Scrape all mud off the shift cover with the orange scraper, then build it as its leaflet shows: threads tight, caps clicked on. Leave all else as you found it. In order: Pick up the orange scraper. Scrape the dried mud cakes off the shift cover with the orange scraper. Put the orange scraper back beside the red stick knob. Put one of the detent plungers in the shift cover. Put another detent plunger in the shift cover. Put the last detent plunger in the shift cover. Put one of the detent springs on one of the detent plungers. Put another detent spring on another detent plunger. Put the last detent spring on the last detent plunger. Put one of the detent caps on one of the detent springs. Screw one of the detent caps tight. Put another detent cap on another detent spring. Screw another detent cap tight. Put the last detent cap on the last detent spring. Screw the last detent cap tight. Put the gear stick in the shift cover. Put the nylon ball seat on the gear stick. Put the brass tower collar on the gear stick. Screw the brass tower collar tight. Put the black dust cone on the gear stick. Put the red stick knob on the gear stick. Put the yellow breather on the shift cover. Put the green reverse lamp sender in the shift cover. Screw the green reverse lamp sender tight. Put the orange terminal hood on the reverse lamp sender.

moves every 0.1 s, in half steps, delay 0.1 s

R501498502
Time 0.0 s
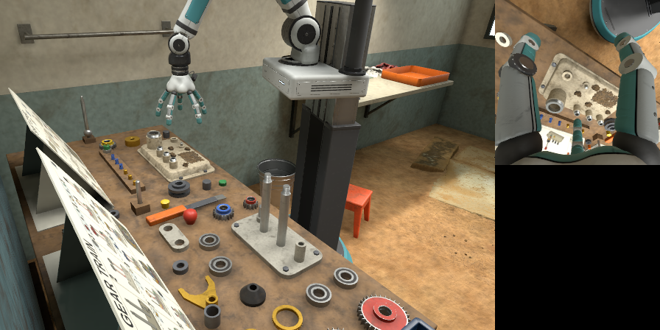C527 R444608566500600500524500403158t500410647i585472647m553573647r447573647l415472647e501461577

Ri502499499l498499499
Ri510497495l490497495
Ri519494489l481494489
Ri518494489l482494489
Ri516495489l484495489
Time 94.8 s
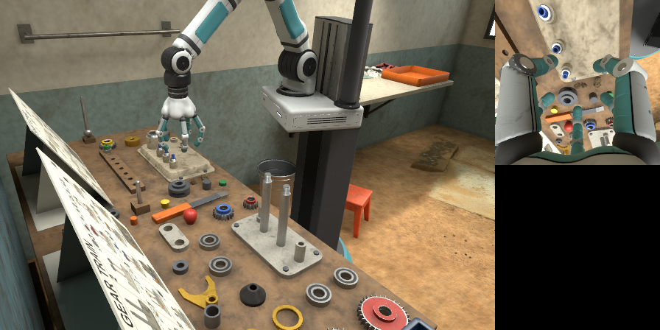C527 R452612510500600500585500448086t500442647i547485647m528539647r472538647l453485647e515486559

R531508474500484500500t500511499i488503499m493490499r507490499l512504499
R531510474500484500500t500511499i488503499m493490499r507490499l511504499
R531512474498486501500t500511500i492502500m497495500r503495500l506502500
R531514474498486501500t500511500m497496500r503496500l505502500
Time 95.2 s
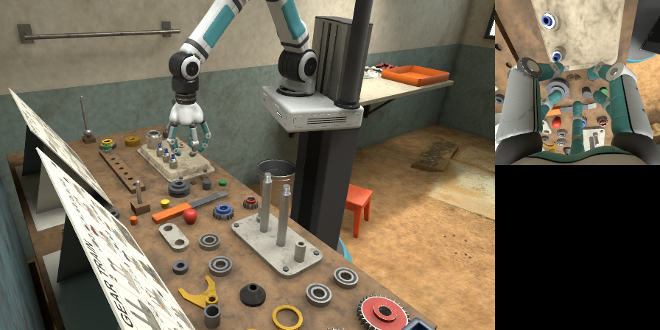C527 R459615503500600501591500458059t500455647i534489647m520528647r481527646l467489647e517486556

R532514476500484500500t500511500i496502500m498497500l504501500
R530516477499484498500t500506500i498501500m499499500r501499500l502501500
R528518477499486498500t500503499i492503498m496494498r504494498l507502498
R528520477500486500500t500501500i499500500m499499500r500499500l501500500
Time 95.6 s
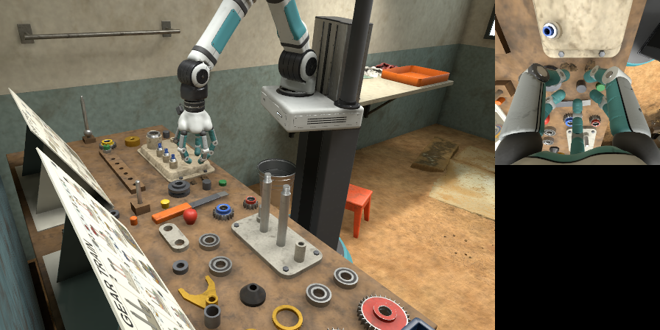C527 R465618498500600500595500468045t500467647i529491647m518524647r483523646l472491647e518487552

R526522478498484501500t500504500l501500500
R525526481498484501500t500504499i497501499m498497499r502498499l504501499
R520530485500486500500t500500501i501500500m500501500r499501500l499500500
R515534488500486500500t500499500r500501500l499500500
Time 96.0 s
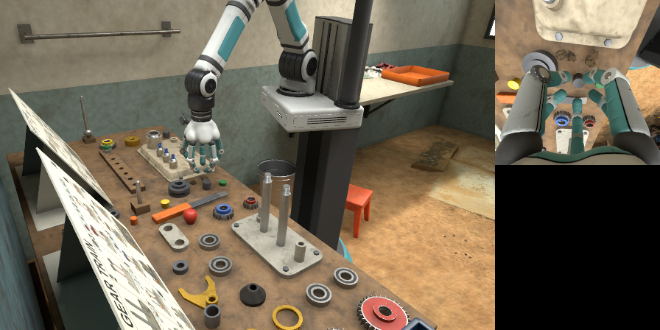C527 R471624492500600500598500481039t500471646i526492646m516522646r484521646l474492646e518489548

R511530494498488501500t500501501m501502501
Rt500502500r499501501
hold
R501498502500500500500
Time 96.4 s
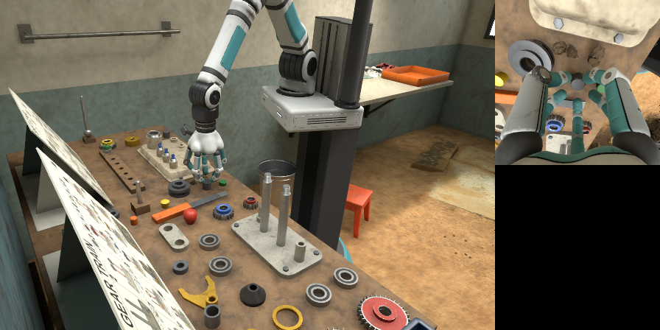C527 R473630490500600500599500489039t500471647i526492646m516523646r484522646l474492646e516492544

hold
R501502502
R503512503
R503520503
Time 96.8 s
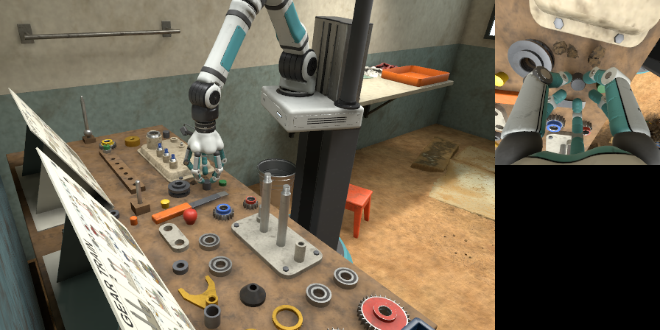C527 R473631490500600500599500489040t500472647i526492646m516523647r483522647l474492646e516492544

R503522501
R501518502t500503500i498501500m499498500r502498500l502501500
Rt500507500i495502500m497495500r504495500l505502500
R501500502t500509500i491503500m495492500r506492500l508503500
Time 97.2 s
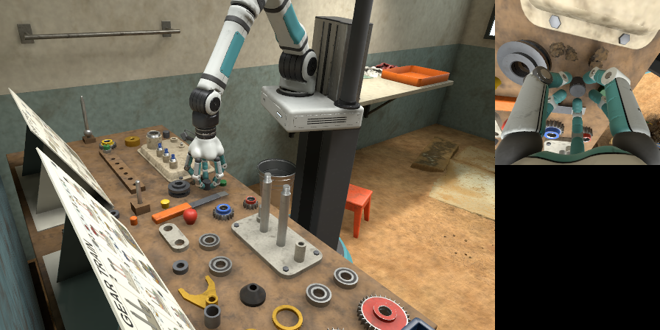C527 R474636490500600500599500489039t500473647i526492646m516523647r484522647l474492646e514495542

Rt500505500i490503500m494492500r503495500l510503500
Rt500505500i495501500m497495500r504495500l505501500
Rt500502500m499499500r503496500l505501500
Rt500506497i493502496m495493496r506493496l507502496
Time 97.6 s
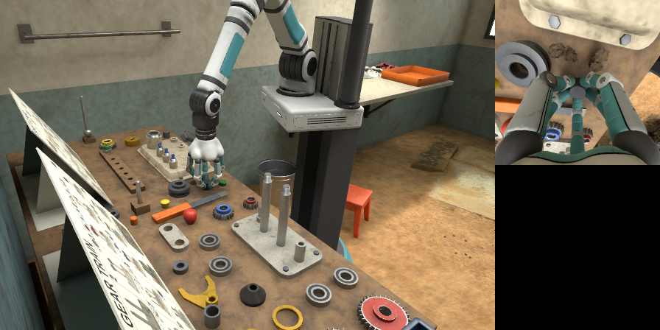C527 R474636490500600500599500489024t500480647i519494647m512516648r488516647l481494647e514495542

Rt500511493i484505490m490486490r510486490l515505490
Rt500516490i477508485m486480484r514481484l521507485
R499490504500498500500i479508486m486481486r513482486
R492474507500494500500m487482487l520506488
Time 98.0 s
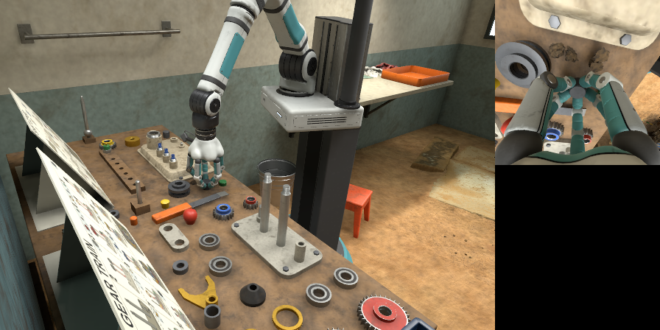C527 R474636490500600500599500489020t500482646i518494646m511515646r490515646l482495646e514495542

R480456515500488500500r512483487
R458444532500478500500
R440438542500468500500
R432440547500466500500
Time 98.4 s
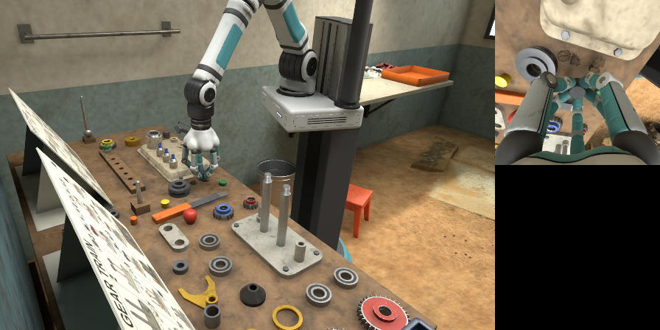C527 R468628494500600500600500499020t500482646i517494646m511515646r489514646l482495646e515491547

R429444550500466500500
R427452551500466500500
R434466546501468502500
R451488536501476502500
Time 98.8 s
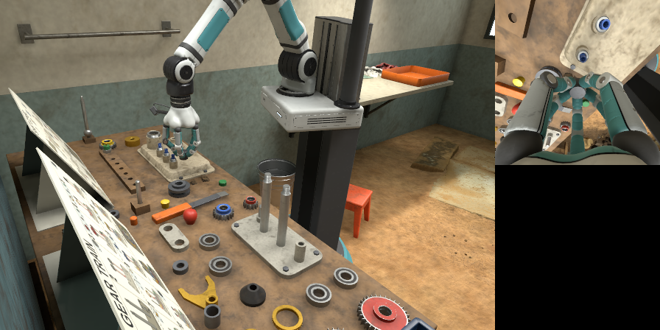C527 R452616504501600500597500525020t500482646i517494646m511515646r489514646l482495646e513488555

R470504523500484500500
R489506510
R499500504501498502500m489482487l520504488
hold
